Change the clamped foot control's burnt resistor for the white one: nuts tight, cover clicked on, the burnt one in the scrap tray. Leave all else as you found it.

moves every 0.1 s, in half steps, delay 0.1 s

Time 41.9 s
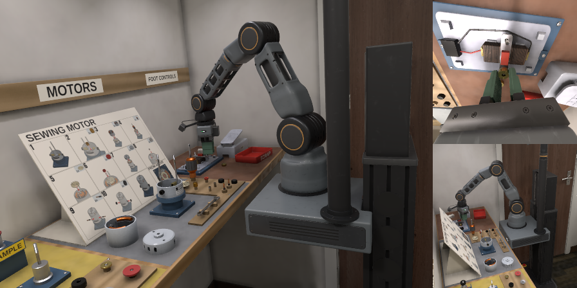C513 R482582561500600500511500599018e532483512

R501476498500522500500
R499482496500536500500
R499490497500536500500
R499494497500534500500
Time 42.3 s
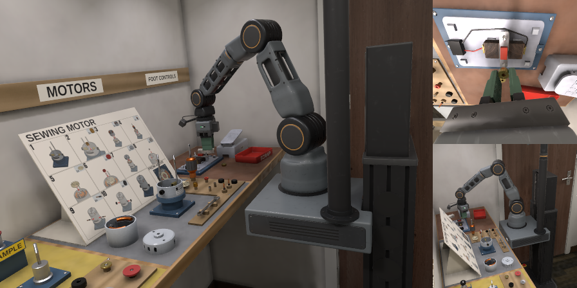C513 R482578561500600500525500597018e534482510

R501496492500532500500
R510500476500520500500
R521504459500508500500
R531516441
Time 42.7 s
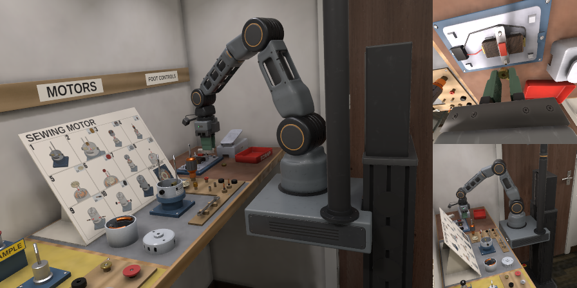C513 R483577557500600500542500591018e535481508

R536532432
R530550443
R520560460
R510556478
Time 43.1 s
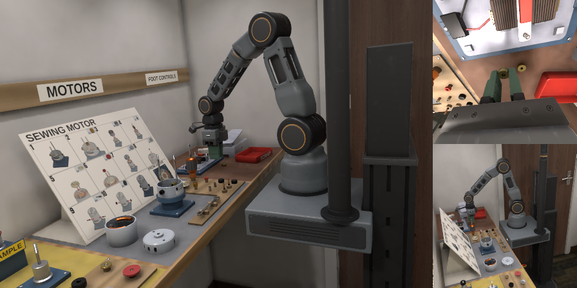C513 R490585545500600501542499591018e539479503

R503542491
R503526499
R500514500500500500510
R500504500500500500509
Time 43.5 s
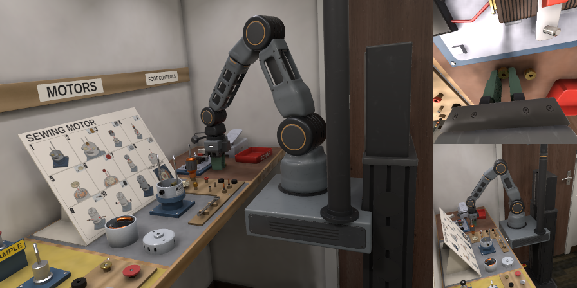C513 R491593543500600500542500591018e535480506

R500502500
hold
hold
hold
